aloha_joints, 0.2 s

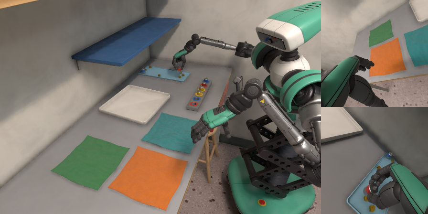R joints 34 73 -5 96 64 -71 18, 562 -487 96, 0 1 -100, 98 -18 0, 19, tips 14 29 125, 25 63 126, 5 63 125, -10 43 56, -22 42 51. L joints 39 70 11 121 72 -98 26, 473 365 224, 0 0 -100, -100 0 0, 96, tips 15 12 123, 21 -106 124, 4 -106 125, -12 -107 122, -28 -104 102. Torso joints 152. Base. Camera 601 972 760, 6 -83 -56, -100 -4 -5
[0.688, 1.219, 0.185, 2.115, 1.257, -1.718, 0.452, 1.00, 0.015, 0.012, 0.123, 0.021, -0.106, 0.124, 0.004, -0.106, 0.125, -0.012, -0.107, 0.122, -0.028, -0.104, 0.102, 0.586, 1.273, -0.080, 1.684, 1.116, -1.239, 0.321, 0.20, 0.014, 0.029, 0.125, 0.025, 0.063, 0.126, 0.005, 0.063, 0.125, -0.010, 0.043, 0.056, -0.022, 0.042, 0.051, 0.152, 0.000, 0.000, 0.000]

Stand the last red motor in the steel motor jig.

[0.681, 1.216, 0.190, 2.117, 1.254, -1.717, 0.452, 1.00, 0.015, 0.012, 0.123, 0.021, -0.106, 0.124, 0.004, -0.106, 0.125, -0.012, -0.107, 0.122, -0.028, -0.104, 0.102, 0.543, 1.284, -0.058, 1.809, 1.133, -1.255, 0.359, 0.04, 0.018, 0.049, 0.119, 0.022, 0.047, 0.120, 0.005, 0.056, 0.122, -0.011, 0.043, 0.056, -0.021, 0.041, 0.051, 0.152, 0.000, 0.000, 0.000]
